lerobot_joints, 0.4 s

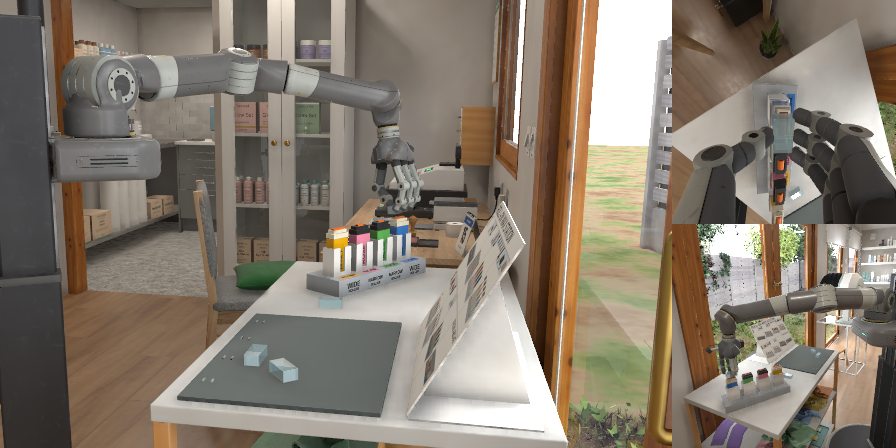R joints -35 81 -69 53 37 86 30, 805 83 190, 8 -15 -98, 38 -91 17, 21, tips 0 -24 175, 30 20 178, 0 20 178, -30 19 179. Torso joints 893. Base. Camera -69 -1455 438, 41 90 -17, 91 -41 1
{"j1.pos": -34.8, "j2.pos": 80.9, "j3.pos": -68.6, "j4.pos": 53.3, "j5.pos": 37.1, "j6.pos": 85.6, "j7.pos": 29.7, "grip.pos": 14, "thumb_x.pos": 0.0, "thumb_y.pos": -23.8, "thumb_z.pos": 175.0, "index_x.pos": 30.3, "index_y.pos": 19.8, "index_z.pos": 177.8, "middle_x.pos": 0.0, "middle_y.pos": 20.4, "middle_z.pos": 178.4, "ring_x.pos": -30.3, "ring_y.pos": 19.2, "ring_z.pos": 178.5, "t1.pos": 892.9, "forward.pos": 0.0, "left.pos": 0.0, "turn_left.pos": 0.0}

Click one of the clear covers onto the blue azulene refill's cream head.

{"j1.pos": -35.3, "j2.pos": 81.0, "j3.pos": -68.8, "j4.pos": 54.0, "j5.pos": 37.3, "j6.pos": 84.7, "j7.pos": 30.3, "grip.pos": 4, "thumb_x.pos": 0.0, "thumb_y.pos": -2.9, "thumb_z.pos": 166.8, "index_x.pos": 30.3, "index_y.pos": 8.0, "index_z.pos": 173.9, "middle_x.pos": 0.0, "middle_y.pos": 6.5, "middle_z.pos": 174.0, "ring_x.pos": -30.3, "ring_y.pos": 7.2, "ring_z.pos": 174.3, "t1.pos": 892.7, "forward.pos": 0.0, "left.pos": 0.0, "turn_left.pos": 0.0}
